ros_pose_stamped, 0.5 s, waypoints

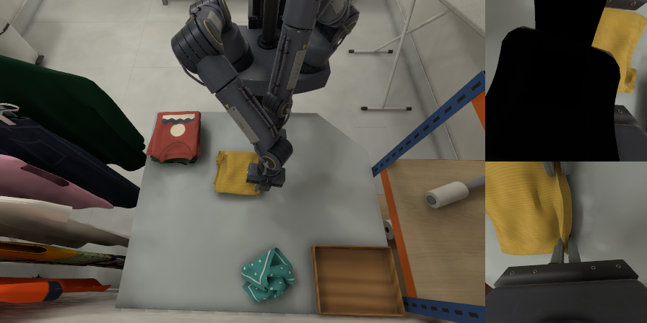R 555 -30 22, 9 -15 -98, 8 99 -14, 8. L 439 -20 24, 35 -15 -93, -7 -99 13, 6. Base. Camera 829 -65 817, -42 -3 -91, -3 100 -2
right_pose: {position: {x: 0.5548, y: -0.0300, z: 0.0223}, orientation: {x: 0.036, y: 0.995, z: -0.073, w: 0.050}}
right_gripper: {position: 0.0078}
left_pose: {position: {x: 0.4394, y: -0.0202, z: 0.0236}, orientation: {x: 0.981, y: -0.023, z: 0.178, w: 0.071}}
left_gripper: {position: 0.0065}
base: {forward: 0.0000, left: 0.0000, turn_left: 0.000}

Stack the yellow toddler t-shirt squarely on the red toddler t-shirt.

right_pose: {position: {x: 0.5508, y: -0.1317, z: 0.1923}, orientation: {x: 0.073, y: 0.993, z: -0.075, w: 0.045}}
right_gripper: {position: 0.0042}
left_pose: {position: {x: 0.4346, y: -0.1130, z: 0.1938}, orientation: {x: 0.980, y: -0.061, z: 0.175, w: 0.078}}
left_gripper: {position: 0.0045}
base: {forward: 0.0000, left: 0.0002, turn_left: 0.000}
